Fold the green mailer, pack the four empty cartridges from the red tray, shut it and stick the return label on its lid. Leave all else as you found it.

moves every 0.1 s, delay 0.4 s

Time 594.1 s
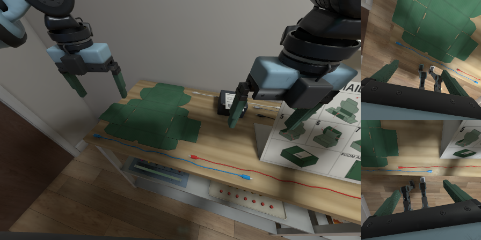C548 R543552294500600500600500498110e616510272 L446558325500600499600500497110e388514276

hold
B500501499
B502504498
B504508496
B505513494
B506517492
B508521490
B510524488
B511527487
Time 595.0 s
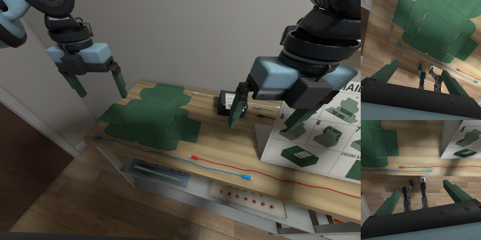C547 R543552294500600500600500498110e616510272 L446558325500600499600500497110e388514276

B512530486
B514533484
B515535483
B515536482
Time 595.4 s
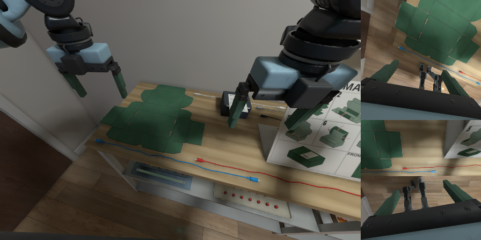C547 R543552294500600500600500498110e616510272 L446558325500600499600500497110e388514276

B515537482
B515538482
B516538482
B516538481
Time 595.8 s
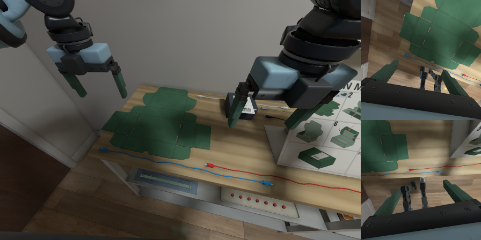C547 R543552294500600500600500498110e616510272 L446558325500600499600500497110e388514276

B515537482
B515536483
B514534484
B513532484
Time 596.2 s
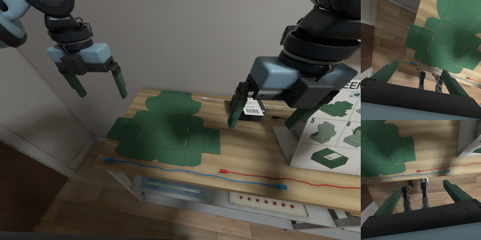C547 R543552294500600500600500498110e617510272 L446558325500600499600500497110e388514276

B512529485
B511526487
B509523489
B508520490
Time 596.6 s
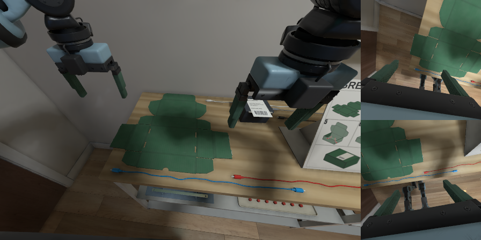C548 R543552294500600500600500498110e615510272 L446558325500600499600500497110e387514277

B506516492
B505512494
B503508496
hold
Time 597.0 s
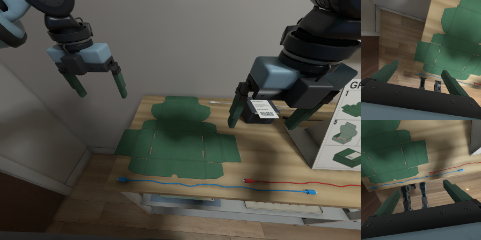C548 R543552294500600500600500498110e617510272 L446558325500600499600500497110e388514276

hold
hold
hold
hold
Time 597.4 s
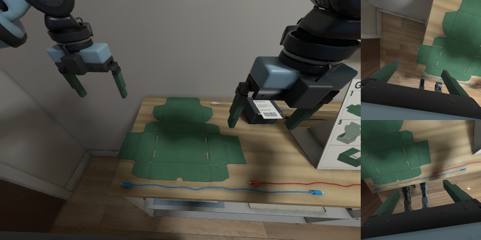C548 R543552294500600500600500498110e617510272 L446558325500600499600500497110e388514276

R501507510500500500487 L503506503500500500487
R503515520500500500464 L508512505500500500464
R504523529 L513517508
R504526535500500500460 L515520510500500500460
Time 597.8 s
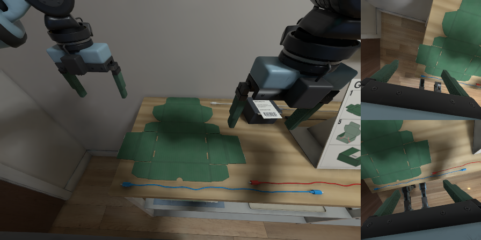C548 R543552294500600500600500498110e616510272 L446558325500600499600500497110e388514276

R504528537500500500470 L515522511500500500472
R504528538500500500462e492513511 L515523510500499500464
R504528538 L515522510
R505528538501500499470 L515522510501500500470
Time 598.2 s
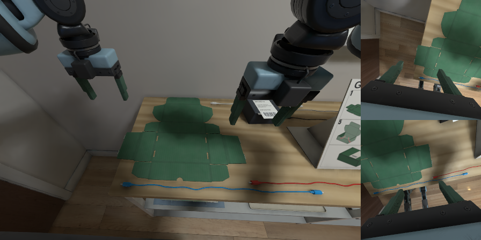C547 R544557302500600500600500498082e616514274 L449562327500600499600500497080e390515278

R505528537 L514522510e512506509
R504531535501500500484 L513525510501500499484e512507509
R503540530 L511535511e511515510
R502549524 L508546511e509523510
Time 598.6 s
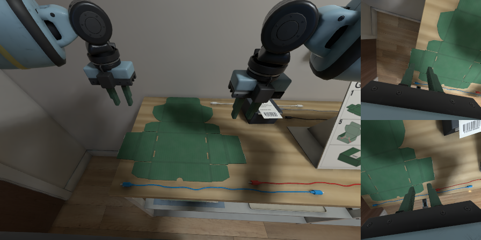C548 R545570320500600499600500498023e611522281 L457573332500600499600500498023e397520285

R501548517 L505547510500500500500e508522509
R501541509 L502540507e507518506
R500523504 L501522504
R500508501500500500500
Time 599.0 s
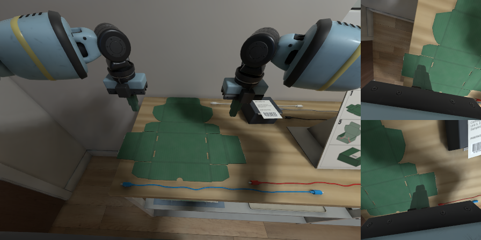C547 R546583333500600500600500498000e607528284 L461584336500600500600500498000e401524288

R500500500 L499500500
hold
R500501500 L499501500
R500507500 L497507499
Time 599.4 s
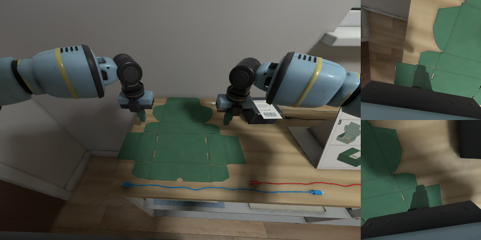C548 R547600338500600500600500498000e605536287 L463600339500600500600500498000e404532291

R501515499 L493515499
R501521499 L490522498
R500523499 L489524498
R500519499 L493521499
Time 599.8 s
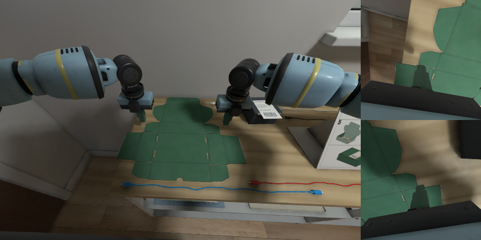C548 R547601338500600500600500498000e605537287 L462601340500600500600500498000e403532291

R500513499 L497514500
R500509500 L500510500
R500507500 L500507500
R500504500 L500504500
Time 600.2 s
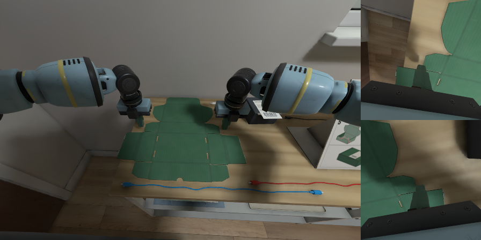C548 R547610337500600500600500498000e604542287 L458610339500600500600500498000e401537290

hold
hold
L500502500
L500503500
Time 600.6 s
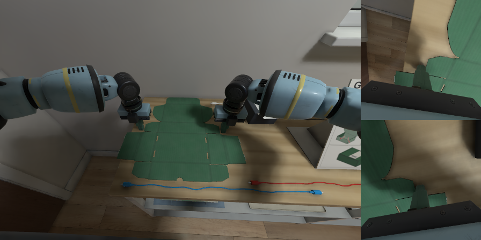C547 R547613337500600500600500498000e604543287 L458614339500600500600500498000e401539290

L500503500
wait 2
R499502500500496500500 L500502501500506500500
R497501501500493500500e497497502 L501502502500510500500e502498501
R495501501499494500500 L503501502500508500500
R494501501 L504501502
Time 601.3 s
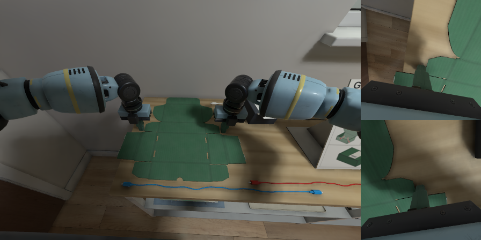C547 R547613338500600500600500498000e604543287 L458614339500600500600500498000e401539290

R495500501 L504501501
L503500501
hold
hold
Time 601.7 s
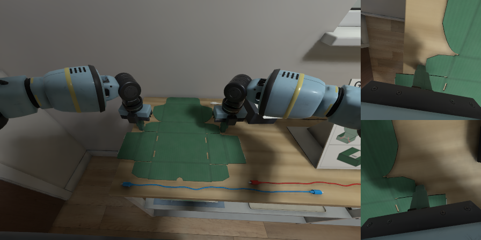C547 R546612338500600500600500505000e603542288 L459614339500600500599500487000e402538291

hold
R497498500504500500500 L503499500504500499500
R497497500509499500500 L502497500508500499500
R497495500514499500500 L502495500513500498500
R496495500516501500500 L503494500516499498500
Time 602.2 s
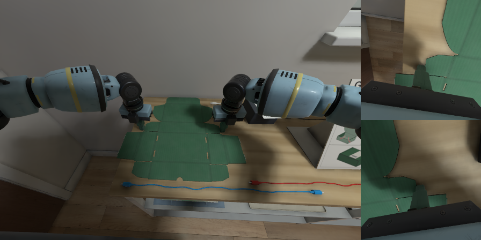C547 R546612338501600500600499505000e603542288 L459614339499600500599501488000e402538291

R496493500511507502500 L504493499511493497500
R495491500504512504500 L506492499504488496500
R494490500497510506500 L507491499497490495500
R492490500493504507500 L507490499492497494500
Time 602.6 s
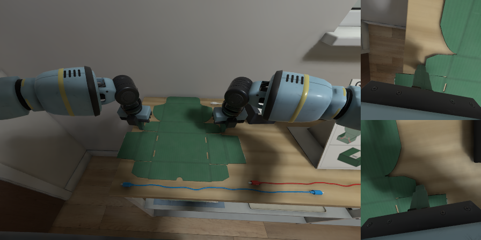C547 R545611338502598517600497504000e607540286 L459613339500599517599502489000e397537288

R490490500491498508500 L510489499490502492500e502498501
R488490500490495510500e496499502 L512490500489505491500e504500503
R486492500491495510500 L514492499490505491500e505503503
R484493501493496510500 L516494499492504491500e505504503
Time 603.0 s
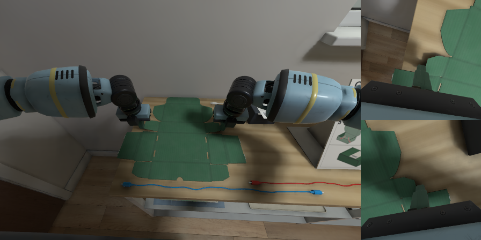C547 R544607338498599515600503491000e608540285 L460609339503599515600497502000e397536288

R482497501496498509500 L518497499495503492500
R482500501499499507500 L518499499498501494500
R482498501 L518498499499500496500
R481499501 L519499499500500498500
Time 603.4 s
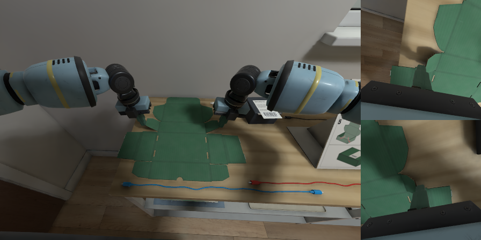C547 R541603338488599503599513496000e607539286 L463605339513599503599487498000e398536288

R478502502500500501500 L522502499500500499500
R475506502500500502500 L525506499500500498500
R476510502500500503500 L525511499500500497500
R479514501500500503500 L521514499500500497500
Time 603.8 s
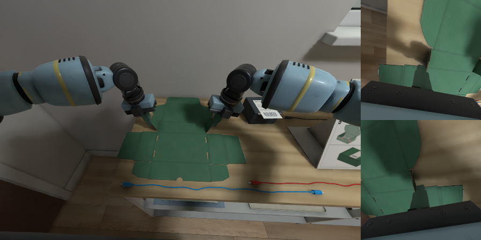C547 R533602338480598501598520497000e604541287 L471604338521598499598479496000e400537290

R484516501501500502500 L516515499500500498500
R489515501501500502500e494506502 L511515499500500498500e507506503
R494510500 L506510499
hold
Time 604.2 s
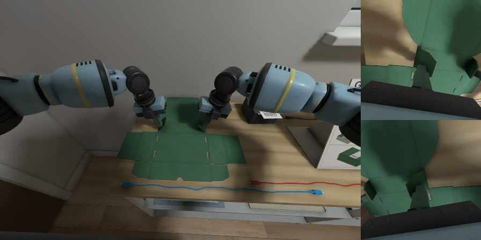C548 R522606338476597500597524497000e597544291 L482608338524597499597476496000e408541293

hold
hold
R504490500500500498500 L496490500500500502500
R510478499499500495500 L490478501500500505500
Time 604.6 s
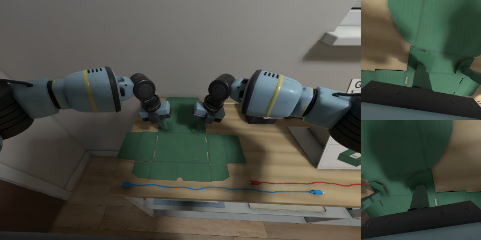C547 R519610338475597501597525497000e595546291 L485612338525597499597475496000e409542294

R520467498499501491500 L480467501501500509500
R528464494499500487500 L471465497501500513500
R535472479499500486500e517472491 L462473482501500514500e483472490
R537485461499500488500e528478485 L458486465500500513500e472478484
R531499448500500492500e535489480 L463499451500500509500e466490480
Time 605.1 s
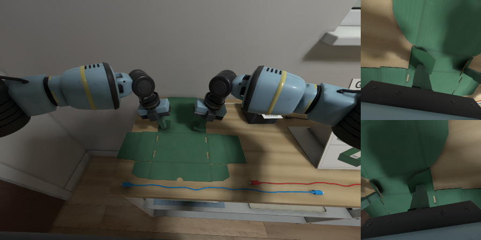C548 R521606338478598501598522497000e595543291 L483607338522597499597478496000e409539294

R522508440500500496500e535498479 L471509443e463498478
R516513437e532503479 L477515439e465501477
R513516439e528506480 L480517440
R509522451e519509486 L486521453
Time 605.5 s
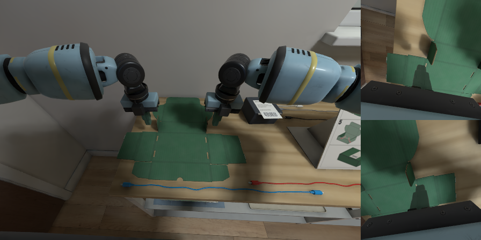C548 R535595330496600500600504496000e603533287 L468596330504600500600496496000e401529289

R505525467 L492525469
R502518484 L497519484
R500507495499500500500
hold
